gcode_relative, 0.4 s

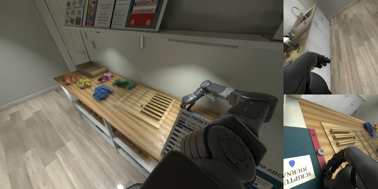R 187 -665 66, 0 0 -100, 61 79 0, 14, tips 15 32 125, 24 61 126, 6 62 125, -10 40 66, -21 39 60. L 276 380 344, 0 0 -100, -87 -50 0, 96, tips 15 12 123, 21 -106 124, 4 -106 125, -13 -107 122, -28 -104 102. Base. Head -43 39. Camera 52 -60 622, 57 -53 -62, -68 -73 0

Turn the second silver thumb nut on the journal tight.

T1 G91 G1 X-0.3 Y0.8 Z-0.1 A-0.3 B0.0 C-27.9 S0.0
T1 M100 (thumb) 0.2 6.6 -2.5
T1 M100 (index) -0.8 -2.6 -1.5
T1 M100 (middle) 0.0 -2.2 -1.6
T1 M100 (ring) 0.0 0.3 -4.0
T1 M100 (little) 0.7 0.2 -3.9
T2 G91 G1 X-0.7 Y0.0 Z0.2
